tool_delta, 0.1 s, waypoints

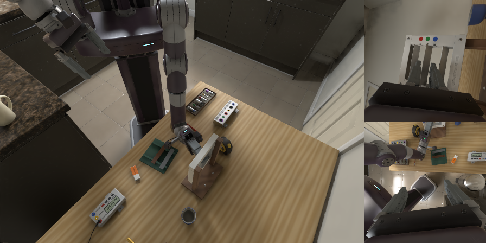R -263 346 462, 42 91 0, -40 18 -90, 94. L 68 595 269, 39 -40 -83, 35 90 -27, 24. Camera 1541, 0 82 57, 100 0 0

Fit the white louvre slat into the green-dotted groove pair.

R500500500500500500500 L501500500501500501501
